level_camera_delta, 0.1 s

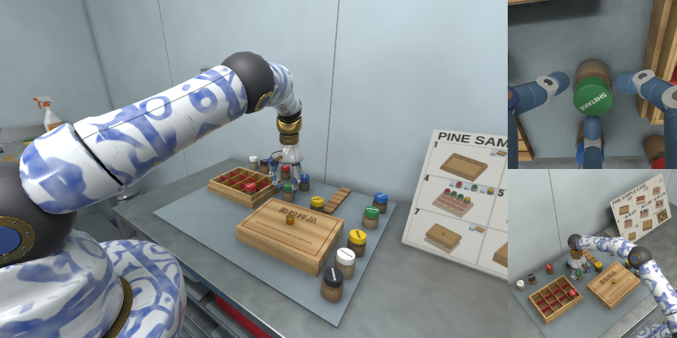R 101 368 710, 1 100 0, -31 0 95, 49, tips 0 -33 147, 28 16 147, -28 16 147. Base. Camera 1282, -2 39 92, 100 5 0

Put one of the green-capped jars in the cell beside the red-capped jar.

R500500500500500500489t500506500i496497500m505497500
